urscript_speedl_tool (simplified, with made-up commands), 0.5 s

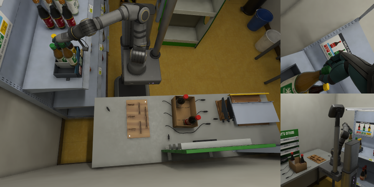R -349 695 517, -37 91 17, -92 -33 -21, 23, tips 12 21 105, 18 56 106, 3 58 107. Base. Camera 1098, 9 93 35, 100 -9 0

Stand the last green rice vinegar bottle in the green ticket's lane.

speedl(in_tool([-0.069, 0.013, 0.036, 0.05, -0.09, 0.23]), a=5)
rq_move(227)
set_thumb([0.000, 0.000, 0.000])
set_index([0.000, 0.000, 0.000])
set_middle([0.000, 0.000, 0.000])
set_base([0.000, 0.000, 0.000])
